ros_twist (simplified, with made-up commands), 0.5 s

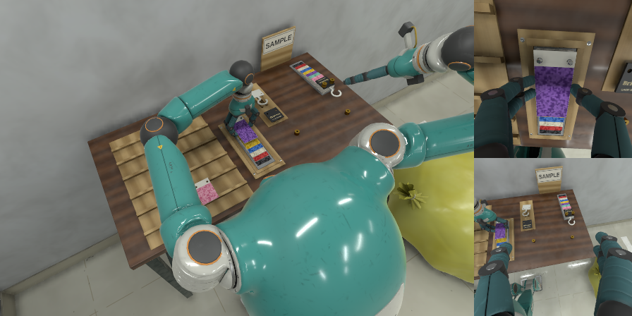R 219 -358 330, 67 -15 -73, -18 -98 4, 126, tips 0 -75 146, 12 74 147, -12 74 147. L 456 -103 45, -1 2 -100, -4 -100 -1, 52, tips 0 35 145, 12 -34 146, -12 -34 146. Base. Camera -96 240 811, 49 -28 -83, -53 -85 -3

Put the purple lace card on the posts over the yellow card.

right_twist: {linear: {x: 0.000, y: 0.000, z: 0.000}, angular: {x: 0.00, y: 0.00, z: 0.00}}
right_gripper: {position: 0.126}
right_thumb: {thumb_x: 0.000, thumb_y: 0.000, thumb_z: 0.000}
right_index: {index_x: 0.000, index_y: 0.000, index_z: 0.000}
right_middle: {middle_x: 0.000, middle_y: 0.000, middle_z: 0.000}
left_twist: {linear: {x: 0.000, y: 0.000, z: -0.020}, angular: {x: 0.00, y: 0.00, z: 0.00}}
left_gripper: {position: 0.051}
left_thumb: {thumb_x: 0.000, thumb_y: 0.016, thumb_z: 0.004}
left_index: {index_x: 0.000, index_y: -0.015, index_z: 0.002}
left_middle: {middle_x: 0.000, middle_y: -0.015, middle_z: 0.002}
cmd_vel: {linear: {x: 0.000, y: 0.000}, angular: {z: 0.000}}
